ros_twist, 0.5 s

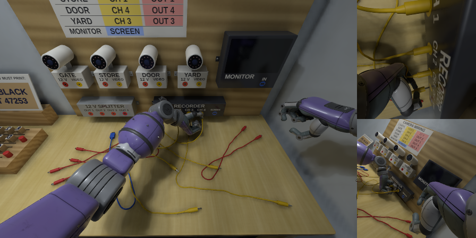R 482 -309 209, 36 17 -92, 82 40 40, 13, tips 17 27 107, 17 66 108, 6 44 74, -10 40 66. L 662 -111 67, 41 -91 -4, 9 0 100, 1, tips 17 -34 107, 19 -55 109, 7 -45 63, -10 -43 55. Base. Head 0 43. Camera 177 0 515, 74 0 -68, 0 -100 0

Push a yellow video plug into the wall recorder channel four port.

right_twist: {linear: {x: 0.000, y: 0.000, z: 0.000}, angular: {x: 0.00, y: 0.00, z: 0.00}}
right_gripper: {position: 0.013}
right_thumb: {thumb_x: 0.000, thumb_y: 0.000, thumb_z: 0.000}
right_index: {index_x: 0.000, index_y: 0.000, index_z: 0.000}
right_middle: {middle_x: 0.000, middle_y: 0.000, middle_z: 0.000}
right_ring: {ring_x: 0.000, ring_y: 0.000, ring_z: 0.000}
left_twist: {linear: {x: 0.014, y: 0.001, z: 0.002}, angular: {x: 0.00, y: 0.00, z: 0.00}}
left_gripper: {position: 0.000}
left_thumb: {thumb_x: 0.001, thumb_y: -0.005, thumb_z: -0.002}
left_index: {index_x: 0.002, index_y: 0.005, index_z: -0.003}
left_middle: {middle_x: 0.000, middle_y: 0.000, middle_z: 0.000}
left_ring: {ring_x: 0.000, ring_y: 0.000, ring_z: 0.000}
cmd_vel: {linear: {x: 0.000, y: 0.000}, angular: {z: 0.000}}
head: {pan: 0.00, tilt: 0.00}
